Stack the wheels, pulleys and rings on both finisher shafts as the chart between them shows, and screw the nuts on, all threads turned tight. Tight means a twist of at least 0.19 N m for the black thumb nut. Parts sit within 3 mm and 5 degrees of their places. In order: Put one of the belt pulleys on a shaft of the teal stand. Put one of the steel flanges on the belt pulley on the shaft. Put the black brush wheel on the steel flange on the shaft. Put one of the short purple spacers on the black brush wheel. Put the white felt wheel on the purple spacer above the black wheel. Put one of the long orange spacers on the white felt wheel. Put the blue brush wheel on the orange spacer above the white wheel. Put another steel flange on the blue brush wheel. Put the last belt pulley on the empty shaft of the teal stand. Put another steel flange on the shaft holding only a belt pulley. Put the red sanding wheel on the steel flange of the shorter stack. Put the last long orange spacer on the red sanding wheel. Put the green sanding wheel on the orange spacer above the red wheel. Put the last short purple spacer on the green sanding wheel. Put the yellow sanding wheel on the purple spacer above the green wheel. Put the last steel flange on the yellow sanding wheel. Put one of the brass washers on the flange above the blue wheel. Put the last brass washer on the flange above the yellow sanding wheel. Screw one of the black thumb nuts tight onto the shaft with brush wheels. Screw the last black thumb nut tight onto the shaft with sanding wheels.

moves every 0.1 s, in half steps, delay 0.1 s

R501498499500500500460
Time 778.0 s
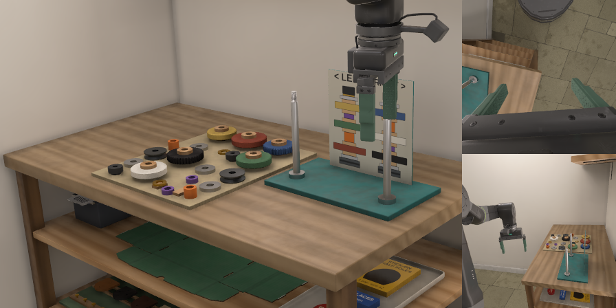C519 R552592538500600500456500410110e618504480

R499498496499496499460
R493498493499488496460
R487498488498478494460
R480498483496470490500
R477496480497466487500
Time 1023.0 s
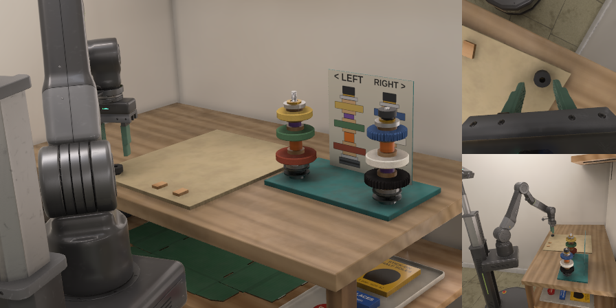C519 R423644679500600500403500525047e420522611

R496524501
hold
hold
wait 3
R503498497
R504498496
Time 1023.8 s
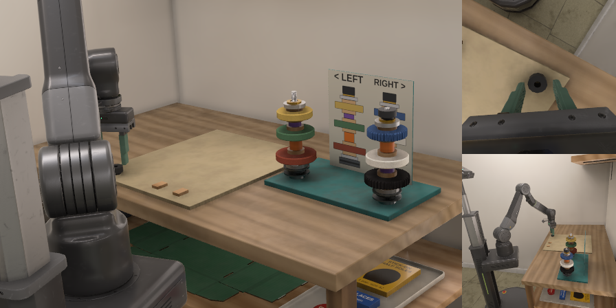C519 R422649680500600500402500522047e419525614

R504498496
hold
hold
R501510499
R503522500500498500500
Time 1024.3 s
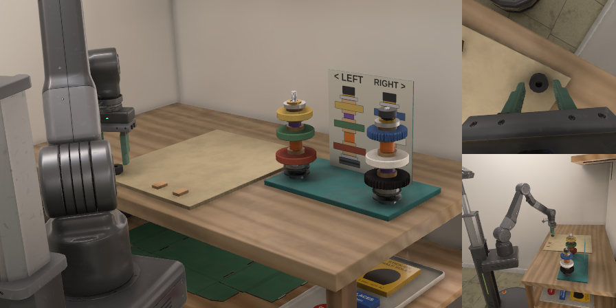C519 R423649680500600500402500522047e419524614

R503522500
R501514499500500500477
R502506496
R500502497
hold
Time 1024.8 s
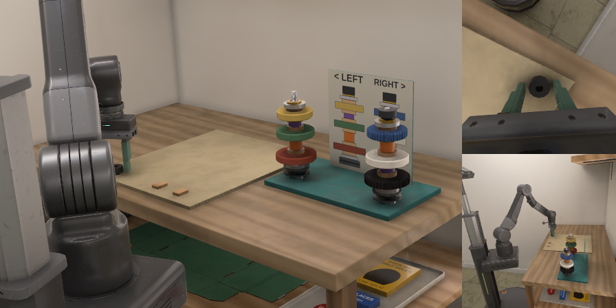C519 R423653680500600500402500522047e418527617

hold
hold
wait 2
R504478496
R512454495500498500500
R538432488500492500500
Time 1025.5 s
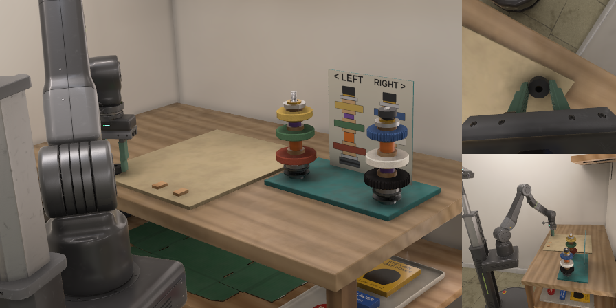C519 R423652680500600500402500522034e419526616

R563424481500486500500
R585428478500482500500
R595438477501480499500
R599446476501478499500
R602448473499478499500
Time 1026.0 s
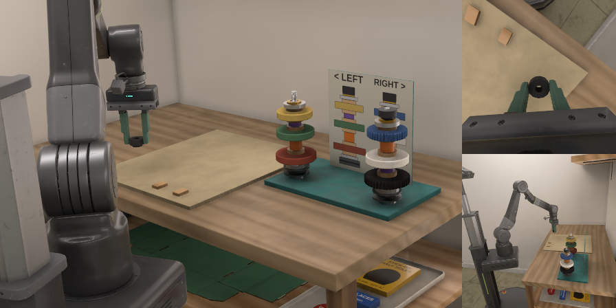C519 R440635676500600500400500509034e428517605

R603450475499478499500
R603454475500478500500
R604456472500478500500
R604454472500478497500
R603454475500476497500
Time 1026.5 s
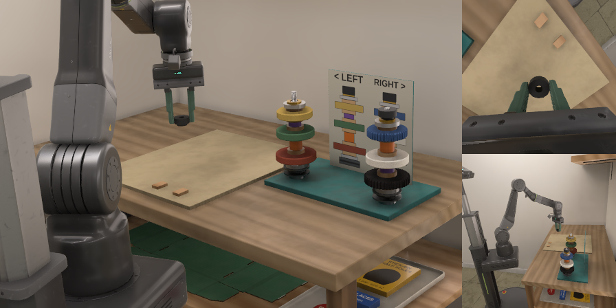C519 R468622670499600500401499488034e440513597

R603454475499476499500
R603454475500478500500
R602454473500478500500
R599456473500478497500
R598460475500480497500
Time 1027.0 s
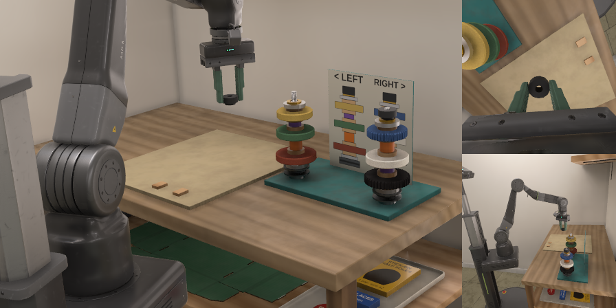C519 R496610663499600500406499467034e450513593

R595462477500480500500
R591468478500480500500
R582474478499482499500
R571484480499484499500
R548500487501490499500
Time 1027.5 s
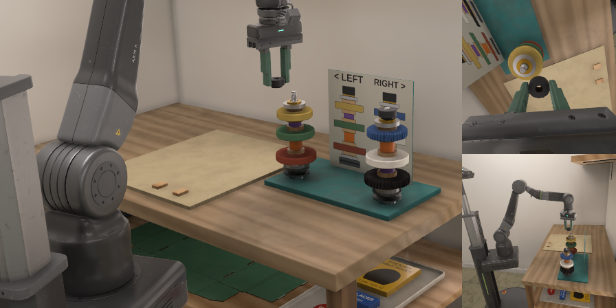C519 R521601658500600500413500450034e460515593

R524514494501494499500
R507512496
hold
hold
hold
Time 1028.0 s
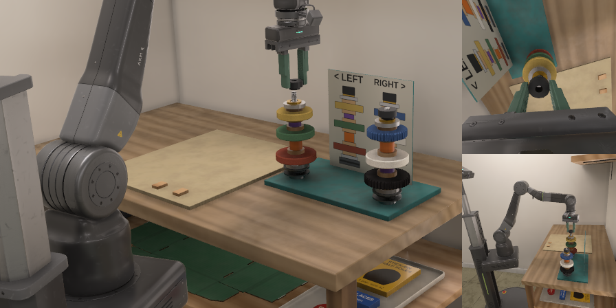C519 R528603656500600500416500446034e464517594

hold
hold
R494500500
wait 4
R499500499
R499504499
